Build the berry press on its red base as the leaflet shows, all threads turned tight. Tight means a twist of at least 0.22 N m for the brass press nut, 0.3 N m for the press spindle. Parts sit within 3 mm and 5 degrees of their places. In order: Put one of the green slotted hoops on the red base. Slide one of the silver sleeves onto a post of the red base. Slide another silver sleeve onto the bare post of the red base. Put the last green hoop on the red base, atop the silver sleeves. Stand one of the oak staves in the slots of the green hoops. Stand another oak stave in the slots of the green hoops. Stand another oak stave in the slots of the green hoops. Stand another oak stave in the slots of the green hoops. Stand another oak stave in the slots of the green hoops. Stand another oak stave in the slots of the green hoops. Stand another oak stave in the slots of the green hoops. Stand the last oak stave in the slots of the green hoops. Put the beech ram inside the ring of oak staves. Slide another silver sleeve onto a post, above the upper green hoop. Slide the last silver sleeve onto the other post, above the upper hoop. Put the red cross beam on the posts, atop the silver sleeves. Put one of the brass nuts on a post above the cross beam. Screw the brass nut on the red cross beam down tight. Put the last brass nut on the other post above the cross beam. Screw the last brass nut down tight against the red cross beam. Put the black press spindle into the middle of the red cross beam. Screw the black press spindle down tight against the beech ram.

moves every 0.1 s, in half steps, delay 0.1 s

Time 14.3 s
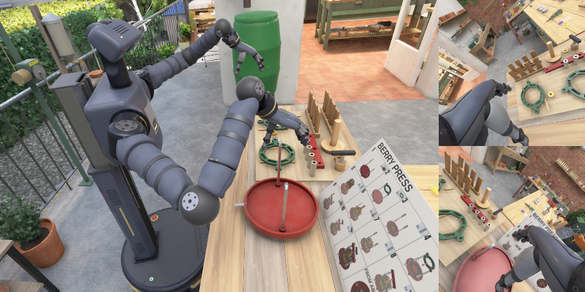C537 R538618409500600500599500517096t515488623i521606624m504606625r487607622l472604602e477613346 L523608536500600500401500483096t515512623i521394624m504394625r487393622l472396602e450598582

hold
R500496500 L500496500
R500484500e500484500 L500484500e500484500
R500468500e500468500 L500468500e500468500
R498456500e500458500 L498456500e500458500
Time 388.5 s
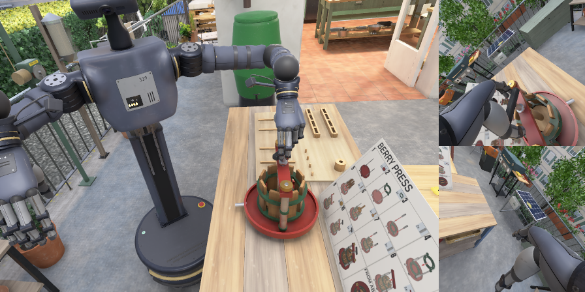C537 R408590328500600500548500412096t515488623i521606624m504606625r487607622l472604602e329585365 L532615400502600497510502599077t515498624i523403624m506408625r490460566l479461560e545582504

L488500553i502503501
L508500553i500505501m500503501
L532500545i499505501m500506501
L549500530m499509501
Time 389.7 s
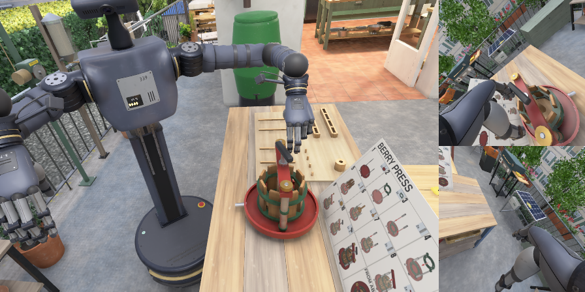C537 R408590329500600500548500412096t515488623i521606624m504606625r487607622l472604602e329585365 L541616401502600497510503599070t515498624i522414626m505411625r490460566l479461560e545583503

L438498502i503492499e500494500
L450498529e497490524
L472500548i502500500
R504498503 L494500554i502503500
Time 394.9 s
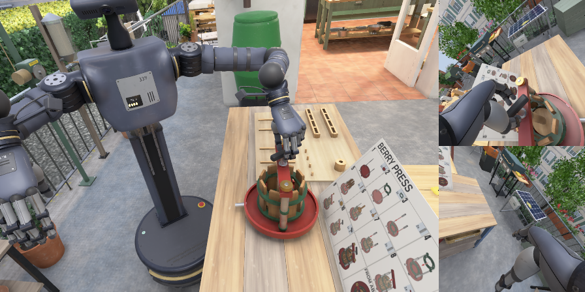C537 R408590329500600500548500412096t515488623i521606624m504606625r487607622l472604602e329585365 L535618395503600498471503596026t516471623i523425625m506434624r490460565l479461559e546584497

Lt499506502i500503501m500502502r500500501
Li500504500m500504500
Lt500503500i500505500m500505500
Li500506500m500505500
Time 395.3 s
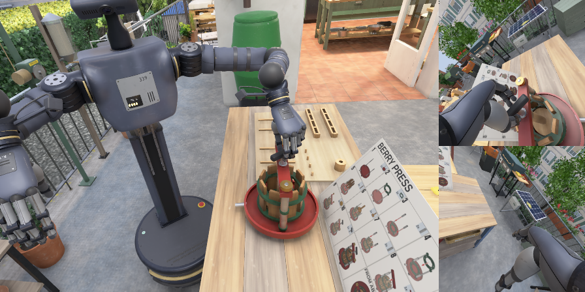C537 R408590329500600500548500412096t515488623i521606624m504606625r487607622l472604602e329585365 L535618395504600498471503596026t515475625i523431626m506438625r490460566l478460560e546584497

Li500505500m500505500
Li500505500m500505500
Li500506500m500500499
Li500506500
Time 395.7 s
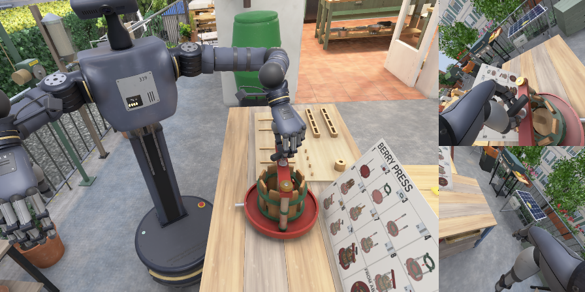C537 R408590328500600500548500412096t515488623i521606624m504606625r487607622l472604602e329585365 L535618395504600498471503596022t515476624i524437626m507441626r490460566l478460560e546584497

Lt500495499i500502499m500504498
Lt501485496i499506497m499509497r500500498l501500498
Lt502476493i498511495m499513495r500500497
Lt503475491i498514495m499515493l501500497
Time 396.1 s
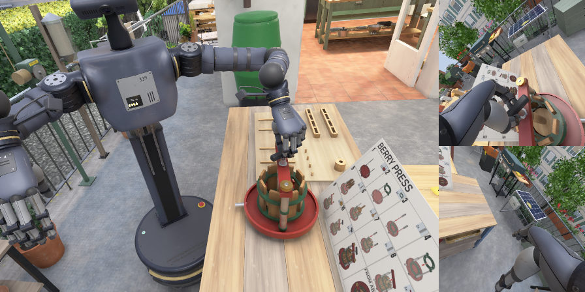C537 R408590328500600500548500412096t515488623i521606624m504606625r487607622l472604602e329585365 L535618395504600498471503596015t515470623i524439625m506443625r490460565l479460559e546584496

Lr500500497
Lr500500497l500500498
Lt501477491m498515493l500500498
Lr499500497l500500498
Ll500499498
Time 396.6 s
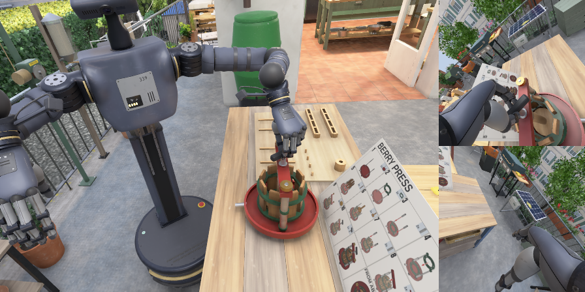C537 R408590328500600500548500412096t515488623i521606624m504606625r487607622l472604602e329585365 L536618395504600498471503596013t516469623i524439625m509443625r490460561l479460555e546584497

L498500502502504502500r500500497l500499498
L497500504502516502500
L497500504500528500500r500499498l500499498
L497500504500536500500
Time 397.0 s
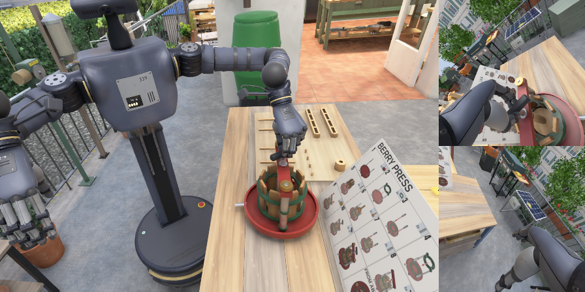C537 R408590328500600500548500412096t515488623i521606624m504606625r487607622l472604602e329585365 L536618395503600498481502598013t516469623i524439625m509443625r490460558l479459553e546584497

L498500502500538500500
L498500502500538500500r500499499l500499499
L497500504500538500500
L498500502500538502500
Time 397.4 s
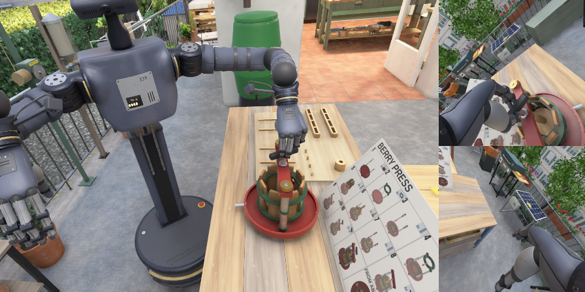C537 R408590328500600500548500412096t515488623i521606624m504606625r487607622l472604602e329585365 L536618395503600498508502600013t519470623i524438625m509444625r490459557l478458551e546584498

L498500502500538502500r499499499
L497500504500538500500
L497500504500538500500t495476491m497512493r500498499
L498500502500538500500
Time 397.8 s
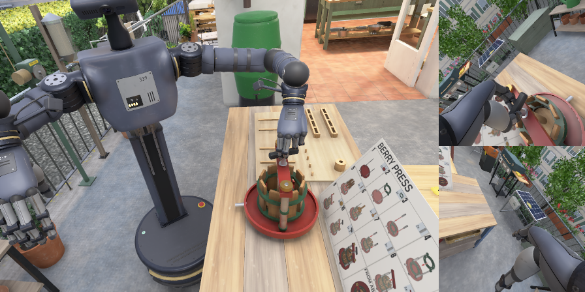C537 R408590328500600500548500412096t515488623i521606624m504606625r487607622l472604602e329585365 L536618394501600497534503594013t522470623i524438626m508446625r490458556l478458551e546585495

L498500502500538500500
L500500502500538500500t492476491i498516494m498510494
L499500504500540500500
L499500504500540500500t489476491i499515495m498509496
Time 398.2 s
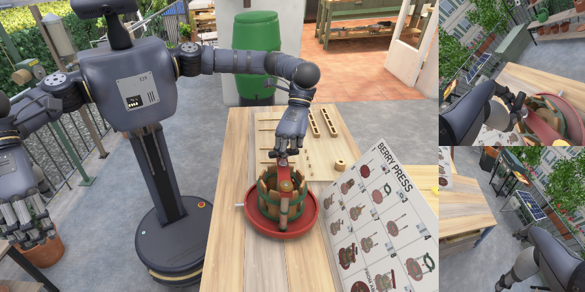C537 R408590328500600500548500412096t515488623i521606624m504606625r487607622l472604602e329585365 L536618394501600496558503582013t524469623i522436626m507447624r490457555l478458551e546587491

L500500502502538500500t487476491
L500500502502524500500
L500500502500510500500t485477491m499507496
Lt484476490
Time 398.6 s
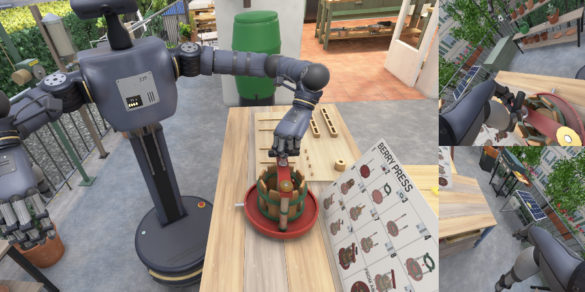C537 R408590328500600500548500412096t515488623i521606624m504606625r487607622l472604602e329585365 L536618394500600497570502572012t524469623i522436626m506448624r490457555l478458551e545588487

L500502502500504500500
hold
Lt492482494i500512496m500505497
Lt495494498i500504499m500502499
Lt500501500i500499500m500499500
Lt499502500i500498500m500498500
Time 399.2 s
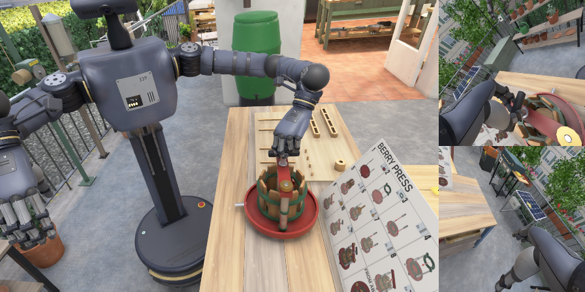C537 R408590328500600500548500412096t515488623i521606624m504606625r487607622l472604602e329585365 L536618394500600497570503571013t525470623i522435626m506448624r490457555l478458551e545588487

Lt499503500i500497500m500497500
L500500502t499504500i500496500m500496500
Lt494512501i501490500m500481501r500502504l501502503
Lt493511501i502490499m500481501l500501503
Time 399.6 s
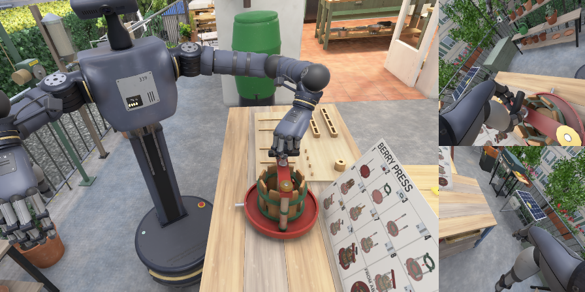C537 R408590328500600500548500412096t515488623i521606624m504606625r487607622l472604602e329585365 L536618394500600497571502570021t524473623i522431626m506444624r490457556l478458551e545588486

Lt493505501i502494499r500502507l500501504
Lt495500500i501501499l500501502
Li500503500r500500502l501503504
Lr500500502l501502503
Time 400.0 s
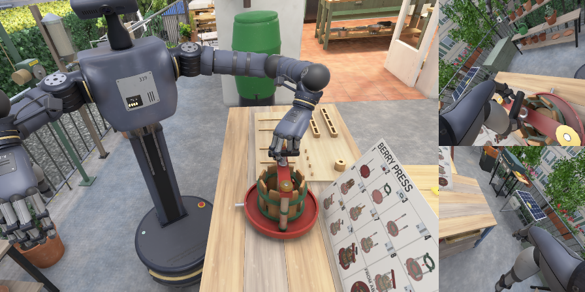C537 R408590329500600500548500412096t515488623i521606624m504606625r487607622l472604602e329585365 L536618395500600497571502570040t516481624i524424625m506426625r490459563l478460555e545588486

Lr500500502l501501503
hold
Lr500500502
L500498500l500500501
L500488500r500501501
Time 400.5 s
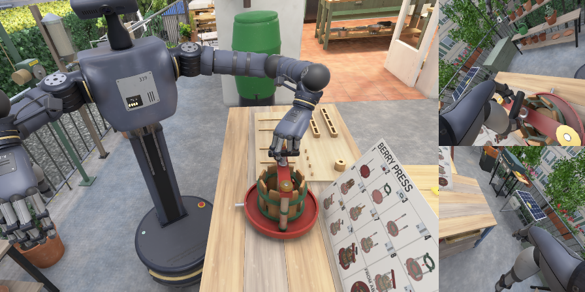C537 R408590329500600500548500412096t515488623i521606624m504606625r487607622l472604602e329585365 L536618394500600497571502570039t516480624i524426625m506426625r490459565l479461559e545588486

L500474500
L498448502
L488430508
L458434527
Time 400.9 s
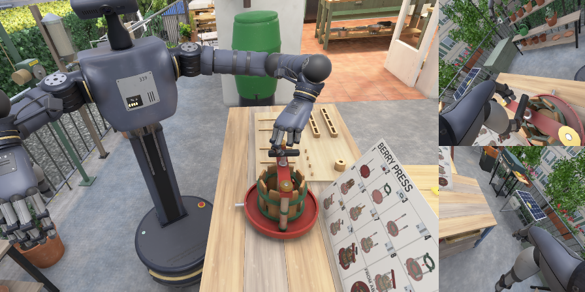C537 R408590328500600500548500412096t515488623i521606624m504606625r487607622l472604602e329585365 L535608395500600497571503570039t516480624i524426625m506426625r490460566l479461559e546585485

L430448548
L418464555e503484547
L423478552e501486545
L437488543e501488539
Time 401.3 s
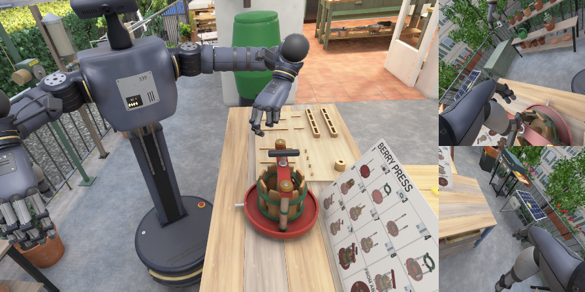C537 R408590329500600500548500412096t515488623i521606624m504606625r487607622l472604602e329584365 L519599406500600496571502570039t516480624i524426625m506426625r490460566l479461559e546581494

L451492533
L468494520
L479496512
L491498506
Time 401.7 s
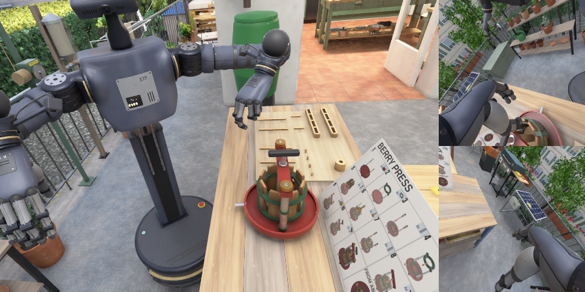C537 R408590328500600500548500412096t515488623i521606624m504606625r487607622l472604602e329585365 L511598411500600497571502570039t516480624i524426625m506426625r490460566l479461559e546580498

hold
hold
hold
hold
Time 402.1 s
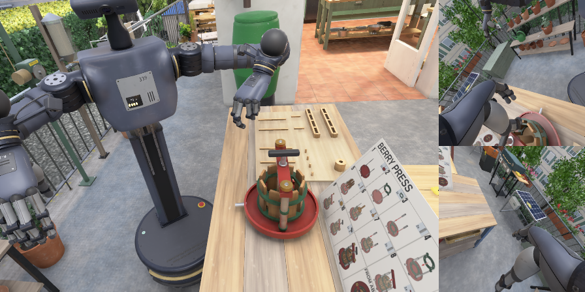C537 R408590328500600500548500412096t515488623i521606624m504606625r487607622l472604602e329585365 L511598411500600497571502570039t516480624i524426625m506426625r490460566l479461559e546580499

hold
hold
hold
hold
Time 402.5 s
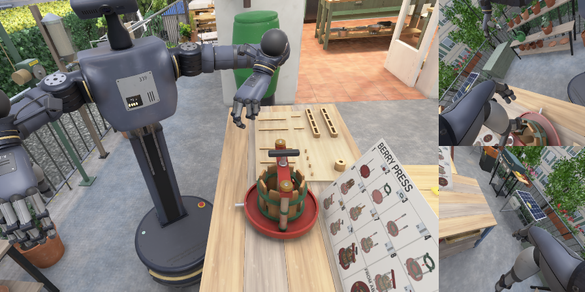C537 R408590329500600500548500412096t515488623i521606624m504606625r487607622l472604602e329585365 L511598411500600497571502570039t516480624i524426625m506426625r490460566l479461559e546580498

hold
hold
hold
hold
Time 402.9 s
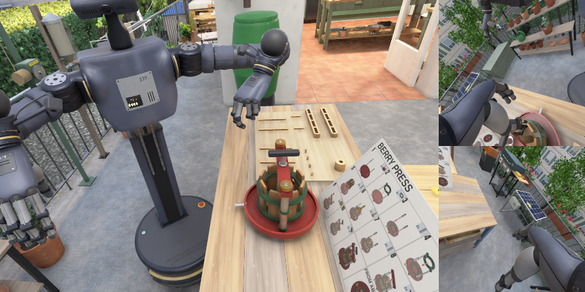C537 R408590329500600500548500412096t515488623i521606624m504606625r487607622l472604602e329585365 L511598411500600497571502570039t516480624i524426625m506426625r490460566l479461559e546580498

done
